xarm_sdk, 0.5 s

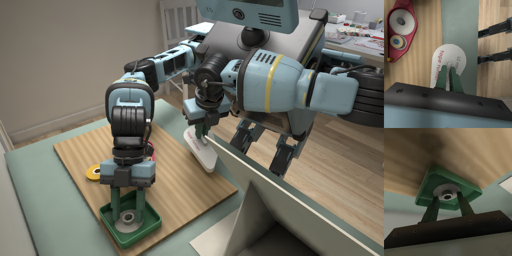R 723 45 36, 39 27 -88, -55 83 1, 43. L 436 25 96, -13 -26 -96, -89 45 0, 9. Base. Camera 945 428 544, -63 -54 -55, -65 76 -1
right.set_servo_cartesian([722.6, 44.7, 36.2, 179.1, 28.6, -146.9])
right.set_gripper_position(328)
left.set_servo_cartesian([436.4, 25.2, 96.3, -180.0, -17.1, -116.7])
left.set_gripper_position(67)
base.move(0.0, 0.0, 0.0)

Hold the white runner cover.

right.set_servo_cartesian([721.3, 41.8, 54.3, 179.1, 28.5, -147.4])
right.set_gripper_position(327)
left.set_servo_cartesian([436.3, 25.1, 96.4, -180.0, -17.1, -116.7])
left.set_gripper_position(4)
